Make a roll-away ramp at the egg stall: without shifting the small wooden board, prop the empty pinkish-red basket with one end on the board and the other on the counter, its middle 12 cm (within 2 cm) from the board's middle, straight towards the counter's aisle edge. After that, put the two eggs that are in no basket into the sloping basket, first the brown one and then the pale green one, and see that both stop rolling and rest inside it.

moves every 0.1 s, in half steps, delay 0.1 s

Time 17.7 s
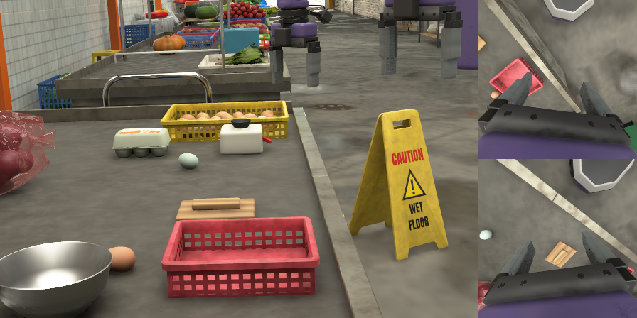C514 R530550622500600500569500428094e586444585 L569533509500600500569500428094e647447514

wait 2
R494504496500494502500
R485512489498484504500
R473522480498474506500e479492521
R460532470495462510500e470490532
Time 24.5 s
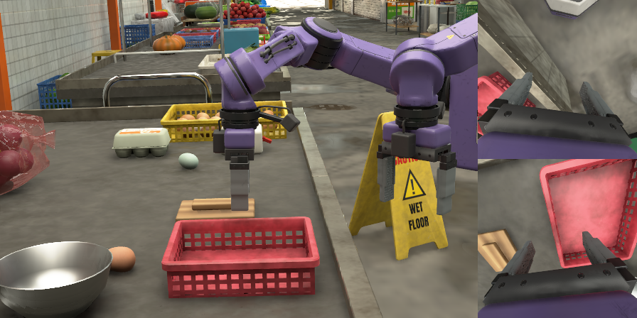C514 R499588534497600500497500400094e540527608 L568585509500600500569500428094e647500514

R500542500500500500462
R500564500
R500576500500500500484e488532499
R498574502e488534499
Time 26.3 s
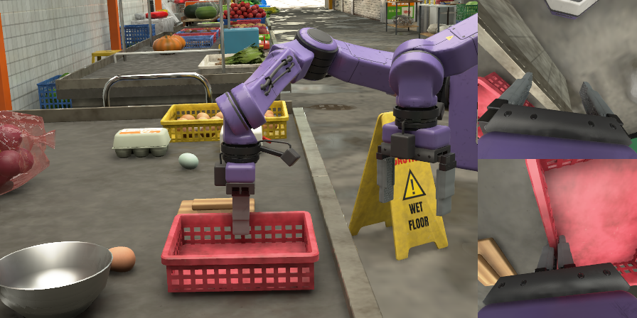C514 R498601536496600500498500400010e538532609 L568585509500600500569500428094e647500514

R513454585500500506500
R516470601500500506500
R517480615500500506500
R521486625500500506500e508502637
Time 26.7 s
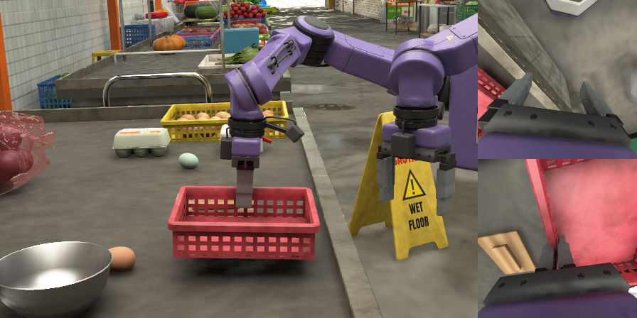C514 R500594549492600500498500400010e538526623 L568585509500600500569500428094e647500514

R522486632500500506500e515518645
R522486636500500508500e522536644
R522486634502500508500
R522488628502500506500
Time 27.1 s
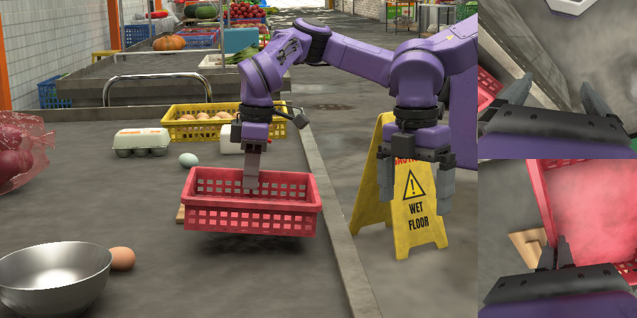C514 R503592571487599500498500400010e540528646 L568585509500600500569500428094e647500514

R521488617502500506500
R520490609500500506500
R516490597500500506500
R515492589
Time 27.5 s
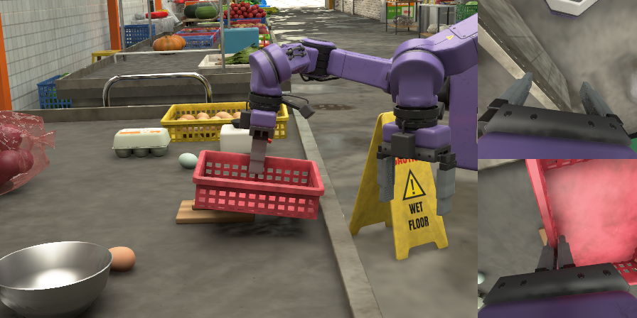C514 R506590591483599500498500400010e546540667 L568585509500600500569500428094e647500514

R513492581502500504500e537600550
R511496577502502504500e540590540
R508514565502502504500
R507534549500502504500
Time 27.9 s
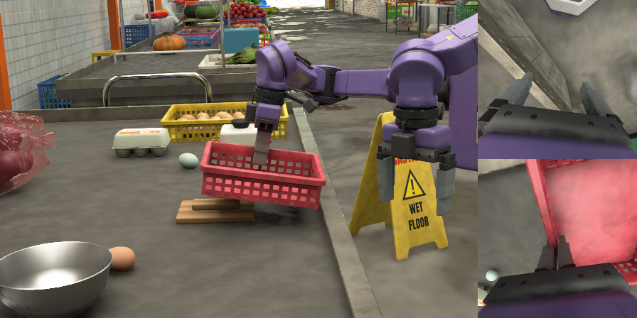C514 R509589605480598500498500400010e553557677 L568585509500600500569500428094e647500514

R504550528
R501552512500500502500
R502536504
R502518500
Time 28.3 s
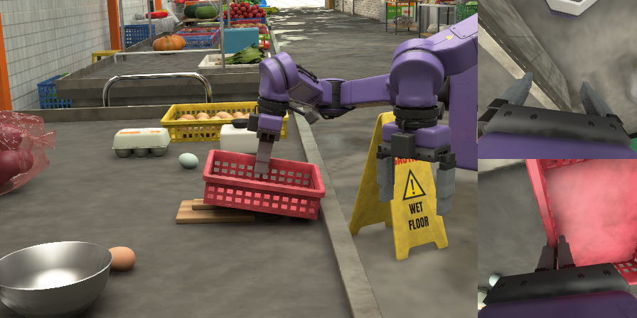C514 R509597609479598501497500400010e558567680 L568585509500600500569500428094e647500514

hold
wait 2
R502500500
R508500500
R512498499
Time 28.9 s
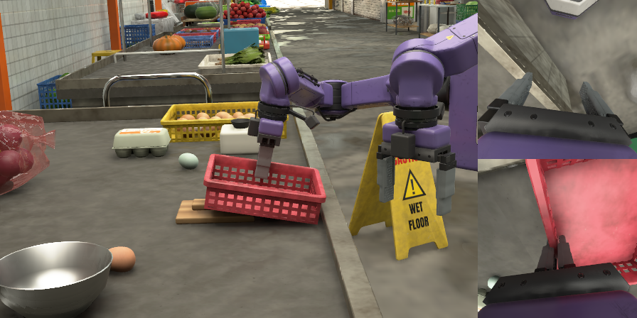C514 R509598610479598501498500400010e558568680 L568585509500600500569500428094e647500515

R514498499
R512498499
R510498499
R500498500
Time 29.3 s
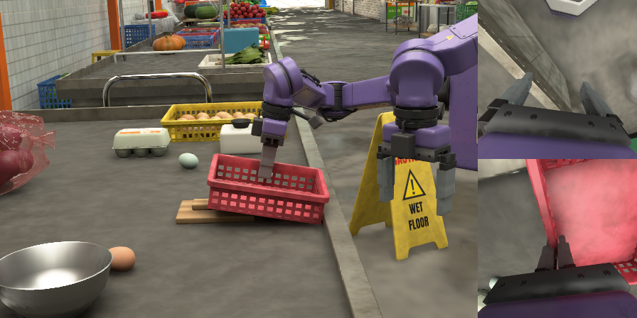C514 R511598610478598501497500400010e559569681 L568585509500600500569500428094e647500514

hold
hold
hold
hold
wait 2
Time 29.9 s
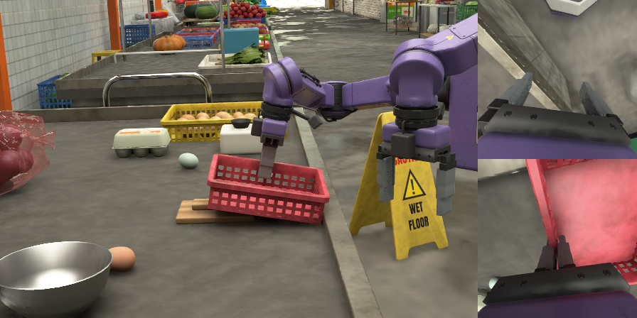C514 R511598610479598501498500400010e559568681 L568585509500600500569500428094e647500514

R500504498
R500508498
R498508500
R500504500
R500502500
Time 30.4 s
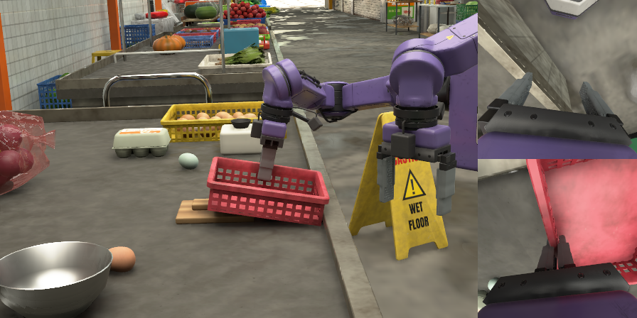C514 R511599609479598500498500400010e559569681 L568585509500600500569500428094e647500514

hold
hold
R500502500500500500526
hold
hold
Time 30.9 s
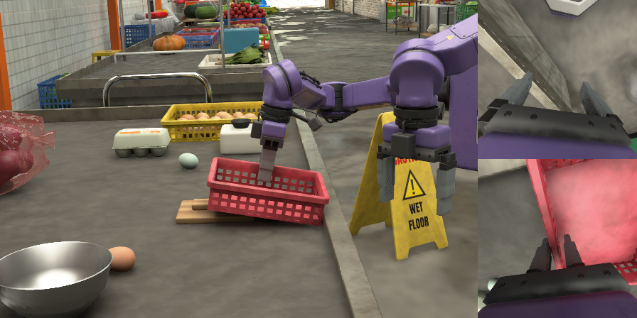C514 R511600609479598500498500400036e559569681 L568585509500600500569500428094e647500514

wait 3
R500476500500500502500
R498448498500498504500
R491412487502494508500
R482390473501492512503
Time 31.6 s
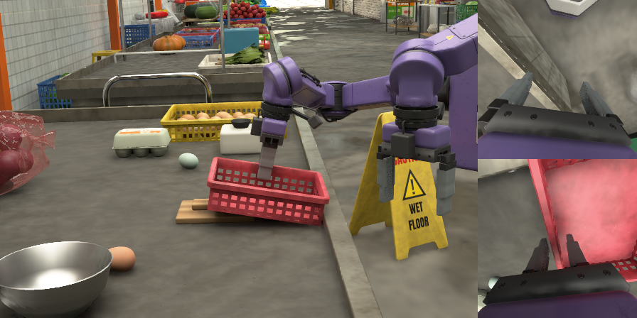C514 R511597609478598500498500400036e559568681 L568585509500600500569500428094e647500514

R467392452501490516500
R454410433499488518503
R445440423499488518500
R439466416499488518500
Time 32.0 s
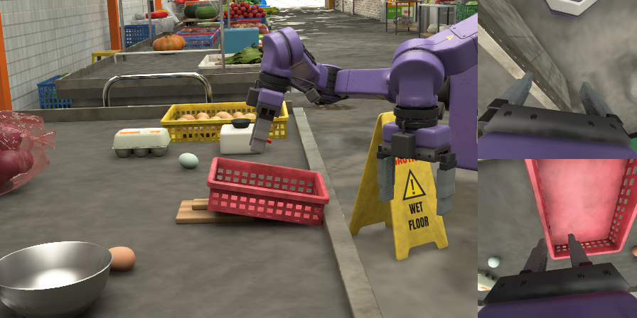C514 R506580603470595499503500400042e552555676 L568585509500600500569500428094e647500515

R437484414497488518500
R435496410497488518505
R432502404497488520500
R426504395497486520503
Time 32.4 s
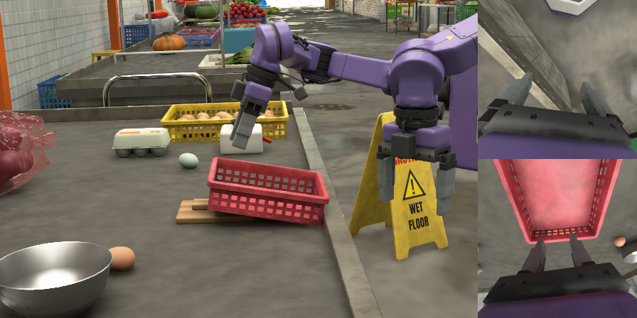C514 R496575589462592497510500400047e546541668 L568585509500600500569500428094e647500515

R419504385495484522500
R413504375495484524504
R410504370494484526500e471470388
R410504368492484526503e473484384
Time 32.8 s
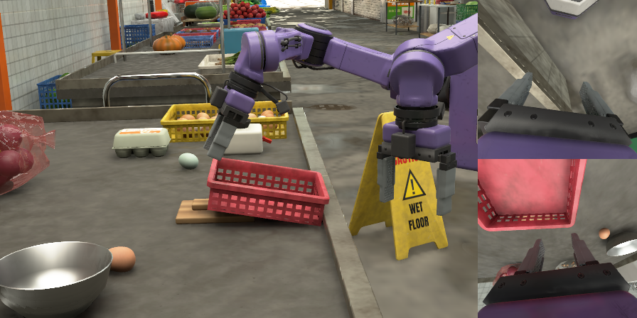C514 R483576571452587492517501401054e541530652 L568585509500600500569500428094e647500515

R412504371492482526500e477500386
R415504377493482524503
R423504385493484522500
R428502396493486522500
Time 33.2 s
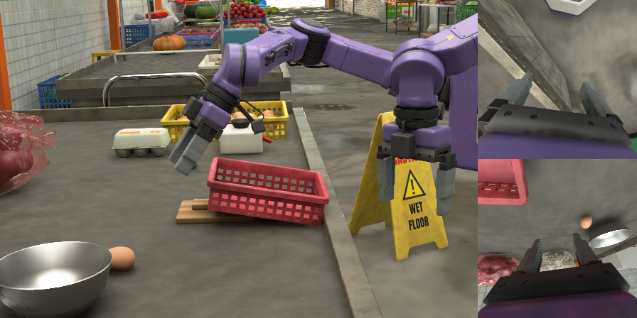C514 R468576549442580485526501403060e537528632 L568585509500600500569500428094e647500515

R434502404493488520500
R437502412493488518504
R443510418493490518500e503542414
R446520425493490516500
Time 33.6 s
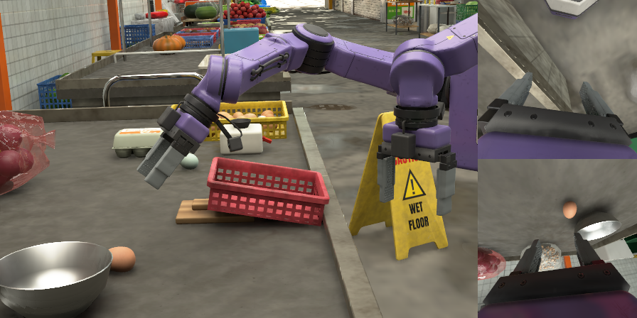C514 R457576532436574478533500406064e537531615 L568585509500600500569500428094e647500515

R454544435495490516500
R461564448495490514500
R474576466495492512500
R483572483
